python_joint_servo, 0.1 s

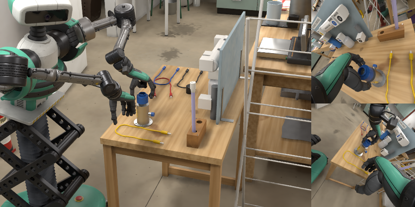R joints -40 134 46 117 136 -37 -44, 437 -70 918, 1 -1 -100, 12 99 -1, 59, tips 15 10 124, 21 84 125, 4 84 125, -12 85 122, -27 84 111. L joints 119 52 -112 135 -120 95 -59, 436 170 891, 1 -1 -100, -80 -60 0, 61, tips 15 -9 124, 24 -84 125, 6 -85 125, -10 -41 63, -21 -39 57. Torso joints 192. Base. Camera 1073 -1441 1760, -30 83 -46, 94 33 -2
right.servo_j([-0.690, 2.346, 0.810, 2.033, 2.365, -0.644, -0.760])
right.gripper.move(0.059)
right.move_thumb(0.015, 0.010, 0.124)
right.move_index(0.021, 0.084, 0.125)
right.move_middle(0.004, 0.084, 0.125)
right.move_ring(-0.012, 0.085, 0.122)
right.move_little(-0.027, 0.084, 0.111)
left.servo_j([2.078, 0.900, -1.951, 2.352, -2.093, 1.652, -1.036])
left.gripper.move(0.061)
left.move_thumb(0.015, -0.009, 0.124)
left.move_index(0.024, -0.084, 0.125)
left.move_middle(0.006, -0.085, 0.125)
left.move_ring(-0.010, -0.041, 0.063)
left.move_little(-0.021, -0.039, 0.057)
torso.move(0.192)
base.move(0.000, 0.000, 0.000)

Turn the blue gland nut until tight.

right.servo_j([-0.681, 2.342, 0.812, 2.037, 2.367, -0.649, -0.757])
right.move_ring(-0.012, 0.086, 0.122)
right.move_little(-0.028, 0.088, 0.110)
left.servo_j([2.110, 0.715, -1.963, 2.194, -1.829, 1.814, -0.620])
left.move_thumb(0.015, -0.008, 0.124)
left.move_ring(-0.010, -0.041, 0.065)
left.move_little(-0.021, -0.038, 0.058)
torso.move(0.190)
